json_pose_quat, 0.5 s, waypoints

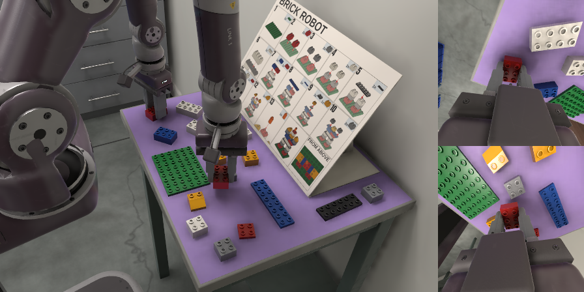R 377 -138 55, 1 0 -100, 82 -57 1, 30. L 388 174 19, 0 0 -100, 17 -99 0, 30. Base. Camera 40 -610 649, 43 61 -67, 83 -56 2
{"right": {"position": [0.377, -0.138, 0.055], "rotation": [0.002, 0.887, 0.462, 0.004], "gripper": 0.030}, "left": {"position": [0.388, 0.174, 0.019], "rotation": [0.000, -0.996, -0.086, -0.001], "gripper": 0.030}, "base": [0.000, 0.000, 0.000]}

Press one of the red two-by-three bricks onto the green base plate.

{"right": {"position": [0.333, -0.077, 0.052], "rotation": [-0.002, 1.000, 0.011, 0.001], "gripper": 0.000}, "left": {"gripper": 0.000}}
